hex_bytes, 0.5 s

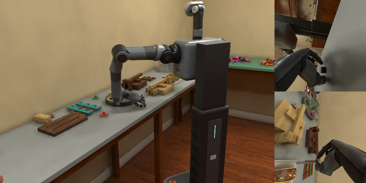R 267 500 2335, -28 79 55, -93 -9 -35, 6, tips 17 31 123, 25 61 125, 6 45 64, -14 43 56. L 5 693 1793, 39 73 56, -90 19 39, 23, tips 15 -19 123, 26 -73 125, 6 -44 75, -13 -40 67. Base. Camera 712, -1 31 95, 100 4 0

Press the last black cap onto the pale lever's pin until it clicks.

800800800800800800FFF80080080080080080080080080080080080080B8177FA80480B7F4DC08047B77FA802854800800800800800800800800800800
